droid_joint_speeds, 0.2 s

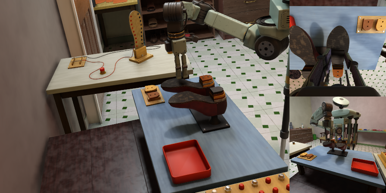R joints 33 107 -67 109 -65 105 -116, 604 180 196, -1 -1 -100, 33 -95 0, 39. Torso joints 518. Base. Camera 474 1364 757, 21 -85 -48, -98 -16 -13

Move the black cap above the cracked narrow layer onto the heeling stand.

[-0.10, -0.08, -0.17, -0.13, -0.17, -0.07, -0.11, 1.00, 0.000, 0.000, 0.000, 0.00]
